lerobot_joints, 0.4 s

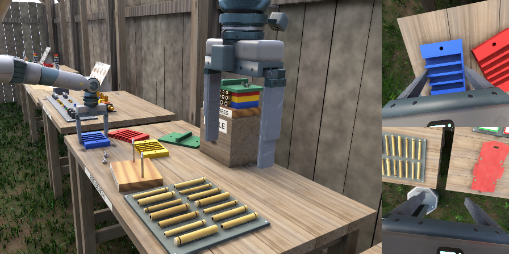R joints -21 133 25 117 126 -72 38, 482 -360 322, 0 0 -100, 0 -100 0, 128. L joints 71 75 -87 63 -88 75 -103, 522 742 4, 0 0 -100, 100 -2 0, 109. Torso joints 712. Base. Camera 159 -754 495, 49 82 -28, 86 -51 2
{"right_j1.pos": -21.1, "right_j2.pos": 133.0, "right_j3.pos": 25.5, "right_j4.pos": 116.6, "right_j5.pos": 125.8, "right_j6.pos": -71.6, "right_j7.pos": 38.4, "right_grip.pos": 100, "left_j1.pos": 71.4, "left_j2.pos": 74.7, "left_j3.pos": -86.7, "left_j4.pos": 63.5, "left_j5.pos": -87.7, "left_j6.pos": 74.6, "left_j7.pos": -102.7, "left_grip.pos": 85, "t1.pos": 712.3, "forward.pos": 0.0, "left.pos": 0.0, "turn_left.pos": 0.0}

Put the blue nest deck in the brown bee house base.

{"right_j1.pos": -21.1, "right_j2.pos": 133.0, "right_j3.pos": 25.5, "right_j4.pos": 116.6, "right_j5.pos": 125.8, "right_j6.pos": -71.6, "right_j7.pos": 38.4, "right_grip.pos": 100, "left_j1.pos": 72.5, "left_j2.pos": 75.3, "left_j3.pos": -86.4, "left_j4.pos": 64.9, "left_j5.pos": -88.2, "left_j6.pos": 76.1, "left_j7.pos": -101.9, "left_grip.pos": 77, "t1.pos": 712.4, "forward.pos": 0.1, "left.pos": 0.1, "turn_left.pos": 0.0}
